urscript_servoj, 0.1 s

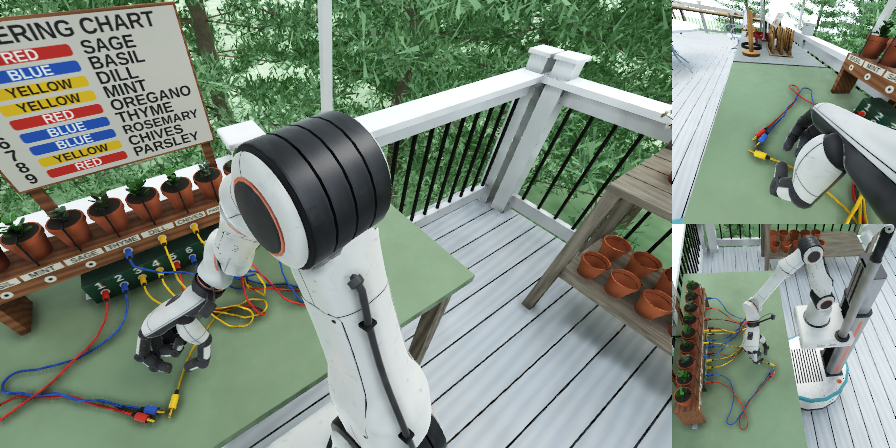R joints -9 15 129 48 58 -107, 409 247 38, -38 21 -90, 49 87 0, 10, tips 24 44 154, 25 89 157, 9 62 105, -14 57 94, -30 55 84. Torso joints 471. Base. Head -33 44. Camera 10 113 721, 61 -39 -69, -54 -84 0
servoj([-0.1652, 0.2560, 2.2531, 0.8436, 1.0136, -1.8679])
rq_move(236)
set_thumb([0.024, 0.044, 0.154])
set_index([0.025, 0.089, 0.157])
set_middle([0.009, 0.062, 0.105])
set_ring([-0.014, 0.057, 0.094])
set_little([-0.030, 0.055, 0.084])
set_torso([0.471])
set_base([0.000, 0.000, 0.0000])
set_head([-0.5712, 0.7664])

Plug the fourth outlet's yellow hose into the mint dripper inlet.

servoj([-0.1623, 0.2606, 2.2526, 0.8448, 1.0207, -1.8738])
set_index([0.024, 0.089, 0.156])
set_base([0.000, 0.000, 0.0002])
